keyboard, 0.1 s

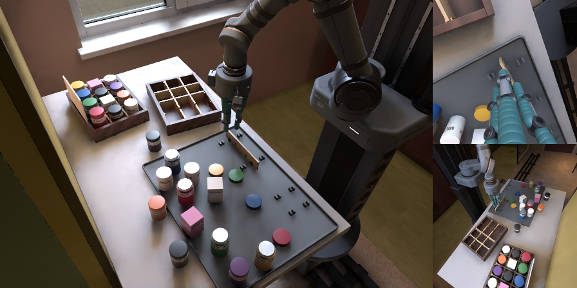R 56 697 768, -1 100 0, 67 0 74, 25. Camera 779, 1 72 70, 100 -2 0

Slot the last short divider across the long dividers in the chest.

> d9 f2 s11 e4
